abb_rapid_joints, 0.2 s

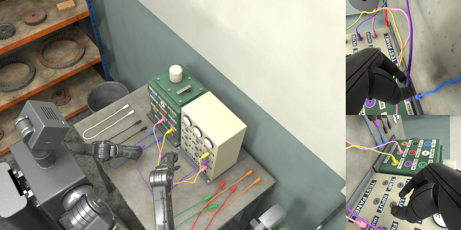R joints 27 56 -28 136 50 -64 -33, 469 -167 211, 65 -14 -74, 21 98 0, 9, tips 13 24 105, 13 54 105, 6 36 62, -9 33 56, -18 33 50. L joints -3 27 -44 127 -18 -54 -26, 420 67 46, 74 31 -60, -39 92 -1, 0, tips 12 -30 105, 14 -45 106, 5 -38 53, -8 -35 48, -18 -35 44. Torso joints 792. Base. Camera 74 -689 1464, 35 47 -81, 80 -60 -1
T_ROB_R: MoveAbsJ [27.0,55.7,-28.2,136.5,50.5,-63.5,-33.5], vmax, fine, tool0;
T_ROB_R: g_MoveTo 8.6;
T_ROB_R: Set_thumb [12.7,24.1,104.6];
T_ROB_R: Set_index [12.6,54.4,105.3];
T_ROB_R: Set_middle [5.5,36.2,62.4];
T_ROB_R: Set_ring [-8.5,33.4,55.8];
T_ROB_R: Set_little [-17.6,32.6,49.8];
T_ROB_L: MoveAbsJ [-2.8,26.5,-43.9,127.3,-17.6,-53.7,-26.3], vmax, fine, tool0;
T_ROB_L: g_MoveTo 0.0;
T_ROB_L: Set_thumb [12.2,-29.7,104.6];
T_ROB_L: Set_index [14.5,-44.9,105.8];
T_ROB_L: Set_middle [5.4,-37.7,53.1];
T_ROB_L: Set_ring [-8.4,-34.8,47.9];
T_ROB_L: Set_little [-18.0,-34.6,43.6];
Set_torso [792.1];
Set_base [0.0,0.0,0.0];

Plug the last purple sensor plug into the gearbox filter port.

T_ROB_R: MoveAbsJ [27.1,55.7,-28.2,136.4,50.5,-63.5,-33.5], vmax, fine, tool0;
T_ROB_R: g_MoveTo 8.4;
T_ROB_R: Set_thumb [12.9,24.0,104.6];
T_ROB_R: Set_index [12.5,54.2,105.3];
T_ROB_R: Set_middle [5.5,36.2,62.5];
T_ROB_R: Set_little [-17.3,32.5,49.7];
T_ROB_L: MoveAbsJ [-2.7,26.4,-44.1,130.0,-17.2,-56.7,-27.2], vmax, fine, tool0;
T_ROB_L: g_MoveTo 0.6;
T_ROB_L: Set_thumb [13.3,-38.1,102.3];
T_ROB_L: Set_index [15.6,-35.9,102.6];
T_ROB_L: Set_middle [5.4,-37.2,53.8];
T_ROB_L: Set_ring [-8.4,-34.8,47.7];
T_ROB_L: Set_little [-17.7,-34.3,43.9];
